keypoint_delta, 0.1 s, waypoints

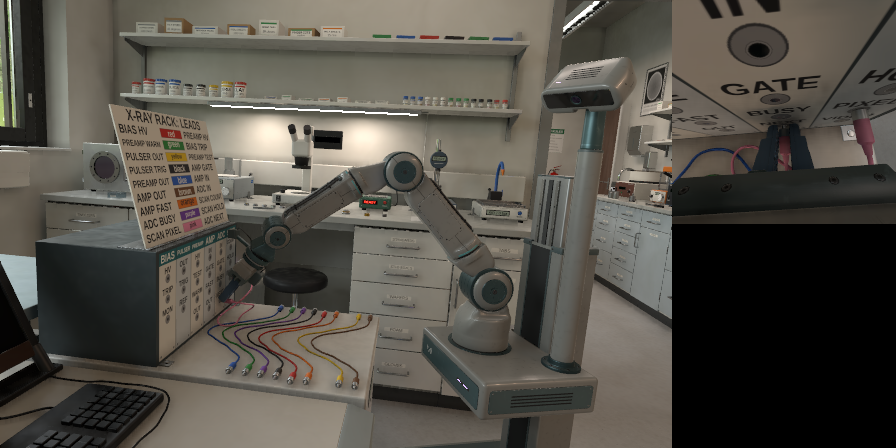R -270 383 1179, -58 81 9, 15 0 99, 12. Base. Camera 439, 1 15 99, 100 -6 0

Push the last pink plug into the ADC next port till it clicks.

R515502498494495513490495490 B501500499
